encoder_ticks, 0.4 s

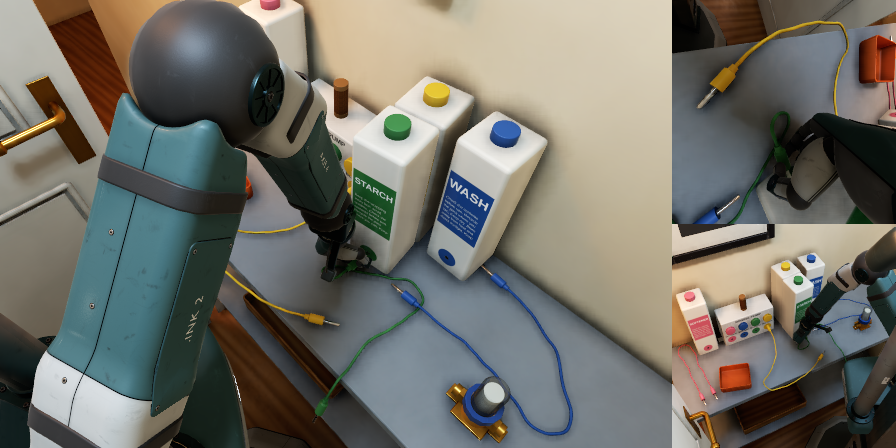R joints -49 39 120 2 -90, 393 328 33, 63 -20 -75, -47 67 -57, 4, tips 19 32 107, 18 58 107, 7 46 63. Torso joints 705. Base. Camera 234 -94 760, 16 58 -80, 96 -27 -1
1494,2496,3412,2067,1021,4,19,32,107,18,58,107,7,46,63,705,0,0,2048

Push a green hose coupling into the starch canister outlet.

1485,2505,3390,2069,1078,0,18,49,97,22,39,94,7,46,63,705,0,0,2048
